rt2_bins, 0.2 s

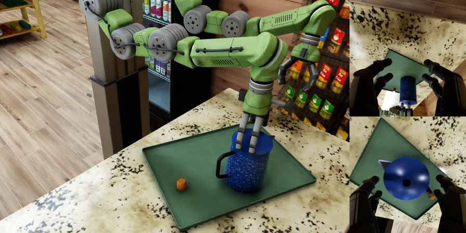R 686 -147 191, 3 1 -100, 25 -97 0, 123, tips 19 -70 147, 18 69 147, -18 69 147, -18 -69 147. L 648 215 191, 3 -34 -94, 100 8 0, 68, tips 18 42 147, 18 -42 147, -18 -42 147, -18 42 147. Base. Camera 962 -796 730, -54 60 -59, 74 68 2

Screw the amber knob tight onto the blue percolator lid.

0 119 114 137 128 128 128 48 128 136 128 128 120 128 128 120 128 128 136 128 128 128 128 128 128 128 141 128 127 128 128 130 128 128 130 128 128 126 128 128 128 128
